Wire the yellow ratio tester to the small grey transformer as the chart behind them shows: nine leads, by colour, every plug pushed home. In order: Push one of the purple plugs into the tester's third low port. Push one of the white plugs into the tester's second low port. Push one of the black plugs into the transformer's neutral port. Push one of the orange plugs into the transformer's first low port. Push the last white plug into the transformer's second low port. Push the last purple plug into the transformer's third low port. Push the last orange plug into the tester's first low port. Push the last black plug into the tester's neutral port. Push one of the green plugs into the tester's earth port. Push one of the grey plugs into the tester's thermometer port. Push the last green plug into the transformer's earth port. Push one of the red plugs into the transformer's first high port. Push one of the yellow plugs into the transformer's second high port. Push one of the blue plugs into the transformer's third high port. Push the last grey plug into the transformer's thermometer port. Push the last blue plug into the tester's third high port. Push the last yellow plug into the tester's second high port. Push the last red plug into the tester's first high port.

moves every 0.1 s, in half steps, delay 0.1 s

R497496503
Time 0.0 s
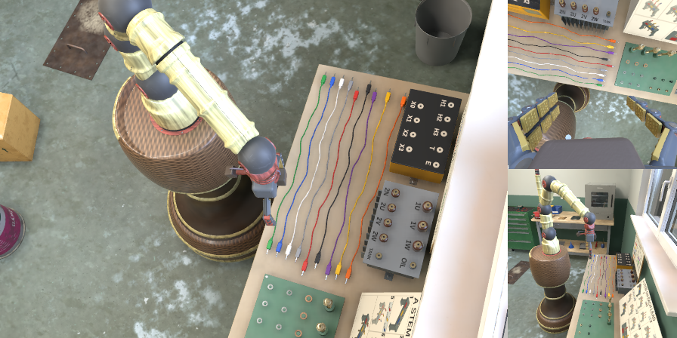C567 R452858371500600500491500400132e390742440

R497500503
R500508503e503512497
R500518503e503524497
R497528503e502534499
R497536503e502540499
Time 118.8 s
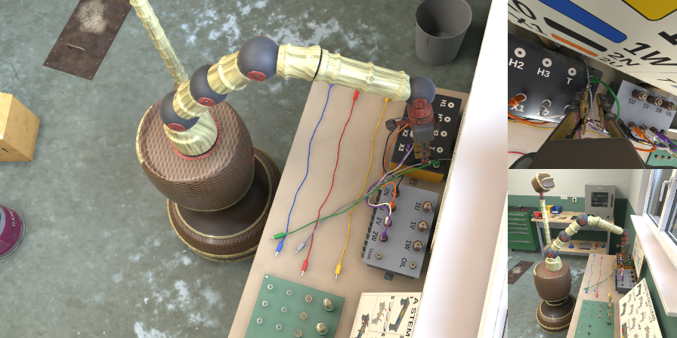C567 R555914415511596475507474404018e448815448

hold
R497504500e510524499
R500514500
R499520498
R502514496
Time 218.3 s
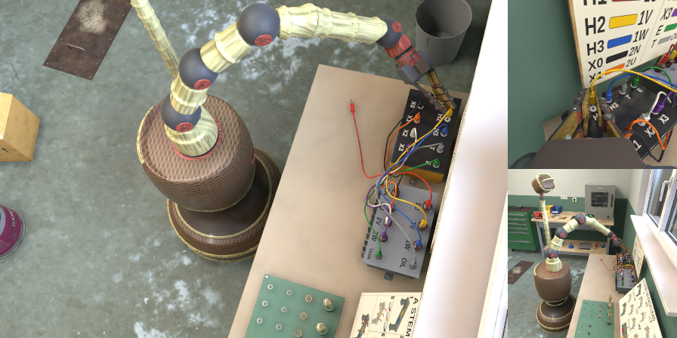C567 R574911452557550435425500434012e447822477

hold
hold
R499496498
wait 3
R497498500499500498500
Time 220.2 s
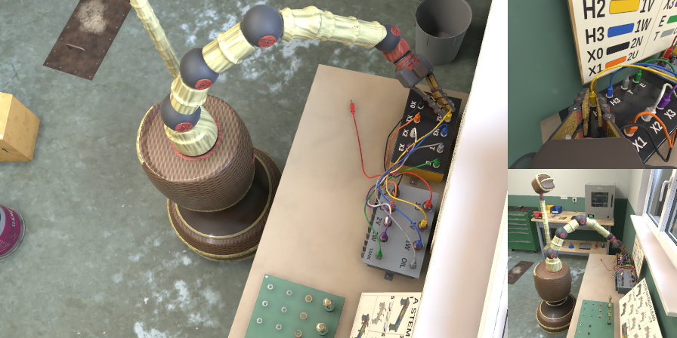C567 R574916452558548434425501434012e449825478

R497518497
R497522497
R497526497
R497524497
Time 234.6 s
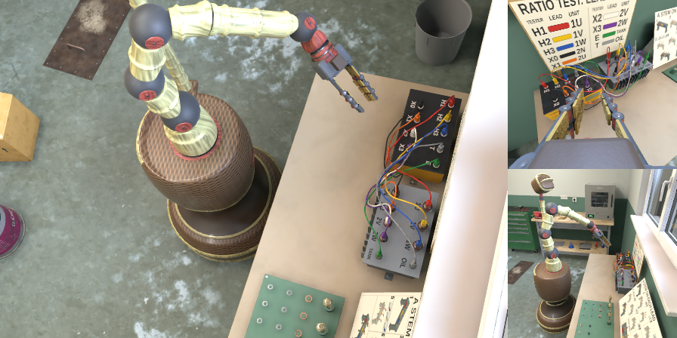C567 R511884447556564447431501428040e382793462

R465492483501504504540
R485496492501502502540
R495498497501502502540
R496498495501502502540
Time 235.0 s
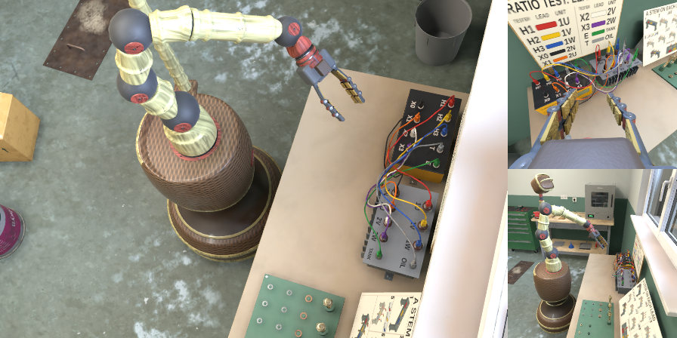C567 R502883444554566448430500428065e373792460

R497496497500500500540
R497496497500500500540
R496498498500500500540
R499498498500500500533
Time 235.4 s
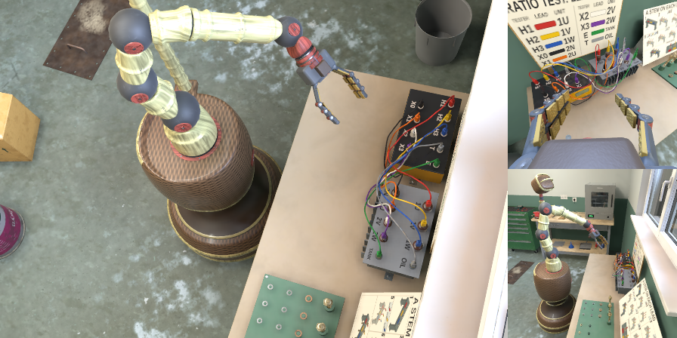C567 R502883443553567448430500429099e373792460

hold
hold
hold
hold
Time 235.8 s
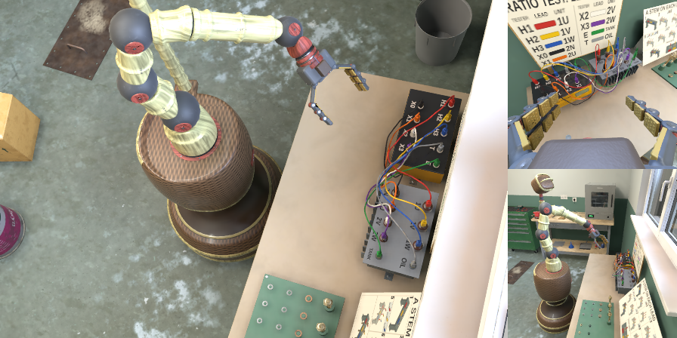C567 R502883443553567448430500429132e373792460

hold
hold
hold
hold
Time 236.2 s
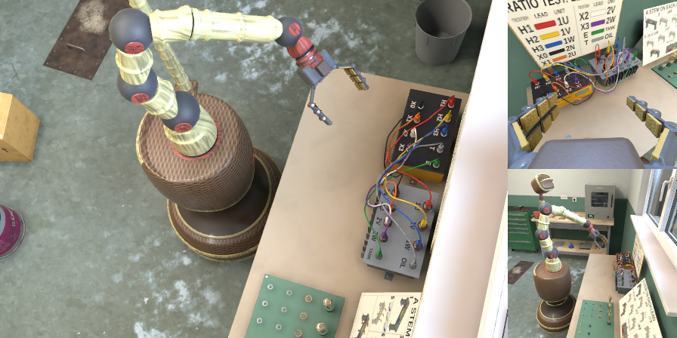C567 R502883443553567448430500429132e373792460

hold
hold
hold
hold
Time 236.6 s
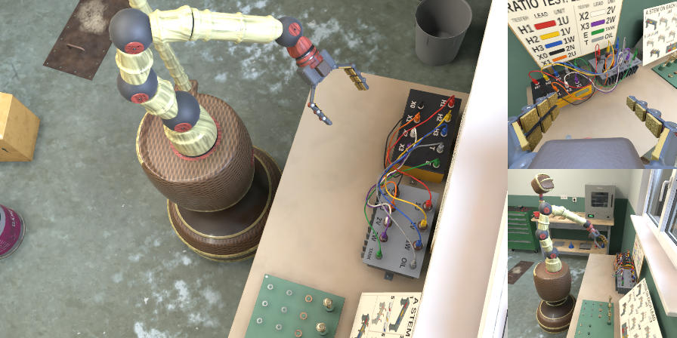C567 R502883443553567448430500429132e373792460

done
